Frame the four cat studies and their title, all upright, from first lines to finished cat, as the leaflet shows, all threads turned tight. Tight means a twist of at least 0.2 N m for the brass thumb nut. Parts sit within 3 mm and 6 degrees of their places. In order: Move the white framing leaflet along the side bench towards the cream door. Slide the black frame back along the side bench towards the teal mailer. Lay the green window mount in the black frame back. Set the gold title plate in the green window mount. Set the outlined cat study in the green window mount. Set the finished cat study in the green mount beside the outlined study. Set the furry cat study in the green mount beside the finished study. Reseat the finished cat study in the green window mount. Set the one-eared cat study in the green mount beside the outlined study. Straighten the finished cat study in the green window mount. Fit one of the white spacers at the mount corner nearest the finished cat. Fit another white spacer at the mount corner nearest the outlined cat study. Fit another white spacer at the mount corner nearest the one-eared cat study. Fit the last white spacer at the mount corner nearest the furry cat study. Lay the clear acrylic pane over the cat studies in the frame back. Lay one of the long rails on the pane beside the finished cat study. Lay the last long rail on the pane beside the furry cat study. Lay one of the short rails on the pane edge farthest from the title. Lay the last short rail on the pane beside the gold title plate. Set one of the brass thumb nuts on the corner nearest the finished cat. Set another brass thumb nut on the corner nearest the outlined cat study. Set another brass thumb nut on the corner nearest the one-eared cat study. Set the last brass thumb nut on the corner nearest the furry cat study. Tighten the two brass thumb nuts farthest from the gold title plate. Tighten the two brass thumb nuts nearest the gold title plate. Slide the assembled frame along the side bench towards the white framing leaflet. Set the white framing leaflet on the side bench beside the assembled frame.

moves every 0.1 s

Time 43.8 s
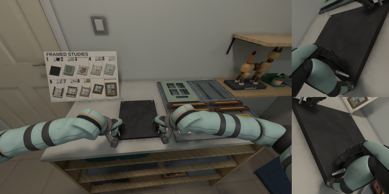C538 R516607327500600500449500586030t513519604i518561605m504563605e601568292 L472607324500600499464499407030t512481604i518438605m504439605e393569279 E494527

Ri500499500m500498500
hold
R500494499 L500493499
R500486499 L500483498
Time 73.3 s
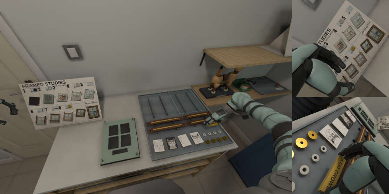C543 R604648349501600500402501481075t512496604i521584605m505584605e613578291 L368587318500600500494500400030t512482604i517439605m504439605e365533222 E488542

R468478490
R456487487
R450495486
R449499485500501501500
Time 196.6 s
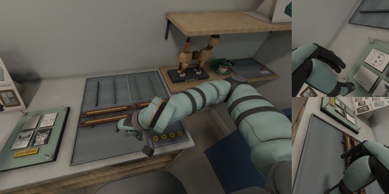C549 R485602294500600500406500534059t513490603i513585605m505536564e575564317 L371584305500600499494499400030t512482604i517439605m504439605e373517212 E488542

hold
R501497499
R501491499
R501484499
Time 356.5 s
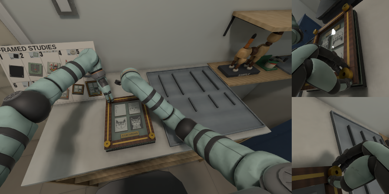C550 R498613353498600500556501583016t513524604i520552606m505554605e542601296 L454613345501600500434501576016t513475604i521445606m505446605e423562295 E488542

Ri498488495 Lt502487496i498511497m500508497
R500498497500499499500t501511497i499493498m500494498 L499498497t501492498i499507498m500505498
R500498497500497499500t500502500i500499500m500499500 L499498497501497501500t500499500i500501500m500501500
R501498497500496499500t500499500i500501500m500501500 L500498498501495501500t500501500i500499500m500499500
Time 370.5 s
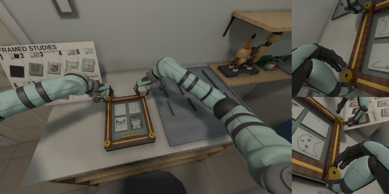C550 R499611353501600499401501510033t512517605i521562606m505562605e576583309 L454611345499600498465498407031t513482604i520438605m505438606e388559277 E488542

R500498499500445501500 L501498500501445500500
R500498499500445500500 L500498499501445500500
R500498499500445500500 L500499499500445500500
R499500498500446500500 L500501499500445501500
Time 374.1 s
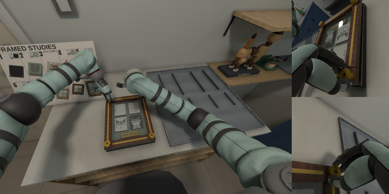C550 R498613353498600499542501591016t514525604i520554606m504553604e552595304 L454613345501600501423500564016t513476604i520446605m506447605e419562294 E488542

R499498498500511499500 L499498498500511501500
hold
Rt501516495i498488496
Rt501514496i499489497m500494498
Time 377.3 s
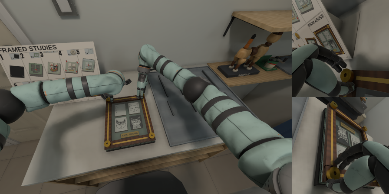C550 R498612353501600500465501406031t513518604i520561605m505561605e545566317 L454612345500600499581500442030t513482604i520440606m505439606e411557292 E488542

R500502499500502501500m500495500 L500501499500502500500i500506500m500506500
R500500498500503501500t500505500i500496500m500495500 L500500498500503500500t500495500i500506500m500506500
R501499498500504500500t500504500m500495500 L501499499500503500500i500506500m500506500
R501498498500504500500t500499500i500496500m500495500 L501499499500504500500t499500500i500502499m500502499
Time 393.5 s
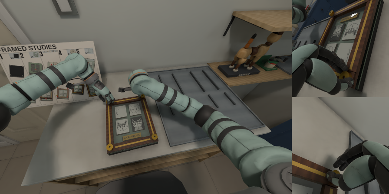C550 R497611352500600500505500600018t520526602i519554605m504559605e563591306 L453611340499600500405499531020t515476604i520447604m506440605e400561285 E488542

R501501499500466501500t494492502i501507501 L500501499501466499500m499497500
R501499499500483501500t495495501 L500500499500484499500m499500500
Rt497497501 Lt499502500m500502500
Lt499501500
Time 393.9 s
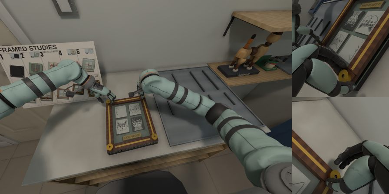C550 R497612352500600500474500597030t514518604i520561606m505562605e571589307 L453612340500600501400500501031t514482605i520439605m505438605e393560281 E488542

Rt499499500
hold
Rt499498500i500502500m500501500 Lt500501500i500498500m500499500
hold
Rt500499500
hold
R500498499 L501498499
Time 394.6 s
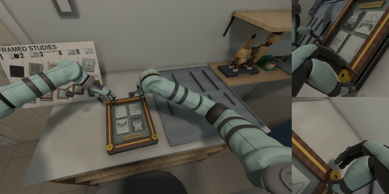C550 R497612352500600500475500597034t513516605i520563606m505562605e571589307 L453612340500600501400500502034t513484604i520437605m505437605e393560280 E488542

R500493499 L501493499
R500488499 L500488499
R501486499 L500486498
R501487499 L501487498
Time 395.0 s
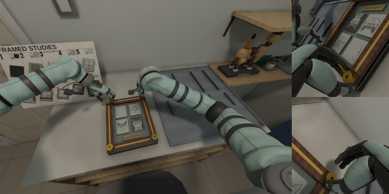C550 R497608352499600500475500597034t513516605i520563606m505562605e571587308 L453608340500600501400500501034t513484604i520437605m505437605e393558280 E488542

R501491499 L501491499
hold
R500498499
hold
R501499499t500501500i500499500m500499500 L501499499t500499500
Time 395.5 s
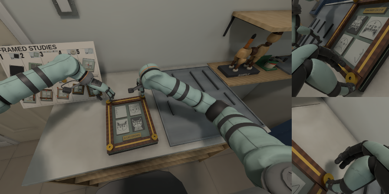C550 R497606352499600500475500597034t513516605i520563606m505562605e571586308 L453606340500600501400500502034t513484604i520437605m505437605e393557281 E488542

R504500497500500499500 L503501501500499500500i500501500m500501500
R506501496 L505503504
R505501497 L504502503
hold
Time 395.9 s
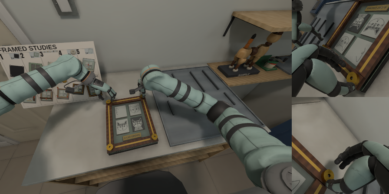C550 R498607351500600500475500597032t513517605i520562606m505562605e572587308 L454607341500600500400500501032t513483604i520438605m505438605e394558282 E488542

R501499499
hold
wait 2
R500503499 L501503499
R500507499501501501500 L501507499
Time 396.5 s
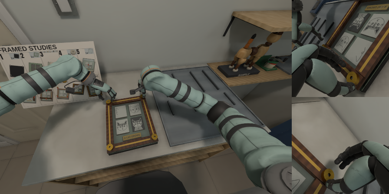C550 R498608351500600500475500597032t513517605i520562606m505562605e572587307 L454608341500600500400500501032t513483604i520438605m505438605e394559282 E488542

R501509499 L501509499
R501508499500500500500 L501508499
L500504498500499500500
hold
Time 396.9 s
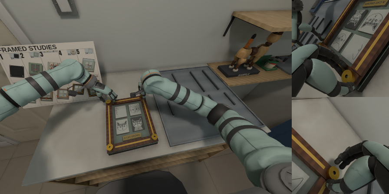C550 R498612351500600500475500597032t513517605i520562606m505562605e573589306 L455612341500600500400500500032t513483604i520438605m505438605e395561281 E488542

L500498499500500500500
hold
hold
R500501499t500503500i500496500m500497500 L501500499t500497500i500503500m500502500
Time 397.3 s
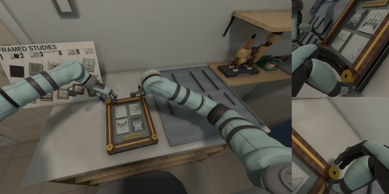C550 R498612351500600500475500597032t513517605i520562606m505562605e573589306 L455612341500600500400500500032t513483604i520438605m505438605e395561282 E488542

R500502499t500505500i500494500m500495500 L501502499t500495500i500505500m500505500
R500502499500501500500t500505500i500494500m500495500 L500502499500501500500i500505500
Rt500505500i500494500m500495500 Lt499496500i500505500m500505500
Rt500504500i500494500m500495500 Lt499496500i500505500m500505500
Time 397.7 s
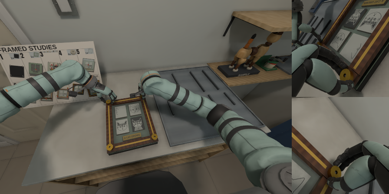C550 R498613351500600500476500597022t513522605i520556606m505556605e572590306 L455613341500600500400500501023t513479605i520443605m505443605e395562282 E488542

R501498498500501500500t500504500m500495500 L501499499500501500500t500498500i500505500m500505500
R501498498500502500500t500505499i500496499m500498499 L501499499500502500500t500501500i500501500m500505500
R501499499500503500500t501516494i499490496m500493496 L500499499500503500500t501489497i500505498m500504498
R500499499500504500500t503526489i498484494m499487494 L500499498500504500500t502477492i499510496m499508496
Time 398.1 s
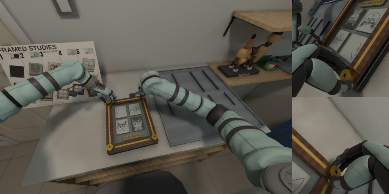C550 R498613351500600500479500598018t513524605i521554606m505554605e572590306 L455613341500600500400500504019t513478605i520446605m505446606e396562282 E488542

R500498498501506500500t503529487i497483493m499487494 L500499499500506500500t503469486i498515494m499512493
R500498499501511500500m499486494 L501498499500511500500t503471487i498513495m499513494
R501498499500515500500i496484494m500486494 L501498499501515500500t502471488i498514495m500513494
R501498499500516500500t506528488 L502498499501516500500t501472488
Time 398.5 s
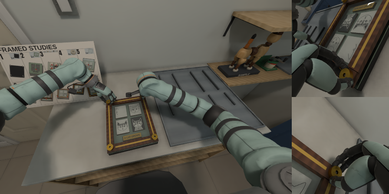C550 R498613351500600500494500600015t510525604i521553605m504554605e568591306 L455613341501600500402501519015t515475604i521447605m504447604e399562284 E488542

R501498499500517500500 L501498498500516501500i497514495
R501498499500517500500 L501498498500517501500
R501498499500516500500t509528488 L501498499500517500500
R501498499500516500500 L501498499500517500500t497472488
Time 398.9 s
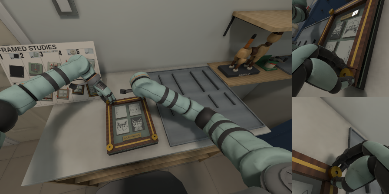C550 R498613351500600500519500598015t507525604i520552605m505553605e561594304 L455613341501600500410501543014t519474604i519447605m505448604e405562288 E488542

R501498498500517500500t512529487e481505497 L501498498500517501500
R501498498500517500500 L501498498500517501500t493473488i498516494
R501498498500516500500 L501498498500515500500
R501498498500510499500t516529487 L500498498501510500500t490473488i499516494
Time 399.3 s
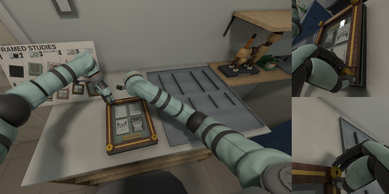C550 R498613351499600500542500591014t505526603i520551605m505553605e552598301 L455613341501600500422501563014t521474604i518446605m504449604e412561291 E488542

hold
Lt488473487m500510495
R500498499t519529486m499486493
Lt487473487
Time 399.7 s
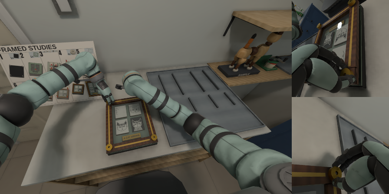C550 R498613351500600500544500590014t504526603i520551605m505553605e551598301 L455613341501600500424500565013t521474604i520446605m504449604e413561292 E488542

R500498499500500500500t511516495i498493497m500493497 L500498498500499500500t496486496i499508498m501506498
R500498499500498500500t499500500i500499500m501500500 L501498498500498500500t502500500i499500500m500501500
R500497499500497500500t499499500i500501500m501501500 L501498498500497501500t503500500i500499500m501500500
R500497499500496500500t500499500i500501500m500502500 L500498498500496501500t502501500i500498500m500499500
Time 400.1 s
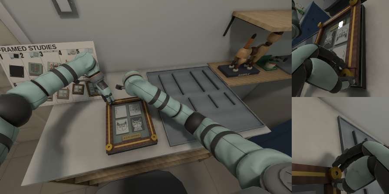C550 R498613351500600500541500591017t504523604i520552605m505554605e552598302 L455613341500600500422500563017t520476605i519446605m504448605e412561291 E488542

R500495498500487501500t501499500i500502500m500502500 L500495498500487500500i500497500m500498500
R500491498500472501500t501498500i500503500m500503500 L500491498500471500500t501502499i500497500m500497499
R501491499500461500500t504492500i500508500m500507500 L500493498500461500500t497507500i500494500m500492500
R501497499500457500500t506494501m500506500 L500499498500458499500t494507500m501493500
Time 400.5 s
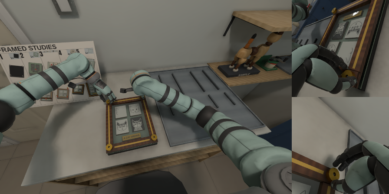C550 R498611351500600500506500600024t505521604i520556605m505558605e565591306 L455611341499600500405499530023t521478604i520442605m504444604e402562286 E488542

R501501499500467501500t506496501i500506500m500504500 L500501499500467499500t493505500m501495501
R501500499500484501500 L500500499500484499500
Rt503500500 Lt497500500
hold
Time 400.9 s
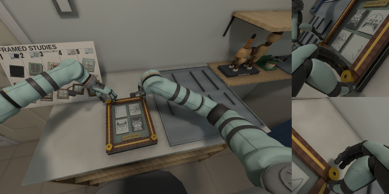C550 R498612351500600500475500597033t511516604i520561605m505562605e573589306 L455612341500600500400500500032t514483604i520439605m505439605e395563281 E488542

R500499499500500500500
hold
hold
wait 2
R501501499t500505500i500495500m500496500 L501501500t499495500i500505500m500505500
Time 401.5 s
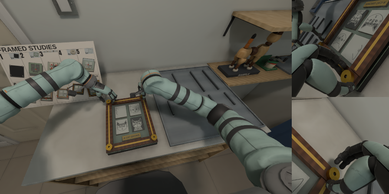C550 R498612351500600500475500597032t512517604i520562605m505562605e573589306 L455612341500600500400500500031t513483604i520438605m505439605e395563281 E488542

R502503498 L501503500501501501500
R502502498i500495500m500495500 L501502500i500505500m500505500
R501500499500501500500t500504500i500495500m500496500 Lt500496500i500505500m500505500
Rt500503500i500495500m500496500 L500499499500501500500t500496500i500505500m500505500
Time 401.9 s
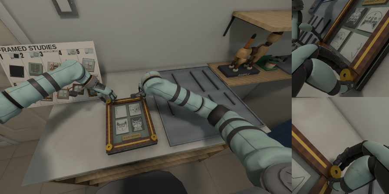C550 R499613351500600500476500597023t512521604i520556605m505557605e573590305 L455613342500600501400500501021t513478604i520444605m505444605e395563282 E488542

Rt500504500i500495500m500496500 Lt500501500i500505500m500505500
R500499499500501500500t500504500i499500500m501500500 L500499499500502500500t500499500i500501500m500501500
R500499499500503500500t501510497i499494498m500496498 L500499499500503500500t501488497i499506498m500505498
R500499499500505500500t502521493i498489496m499491496 L500499499500504500500t502476492i499511496m500509495
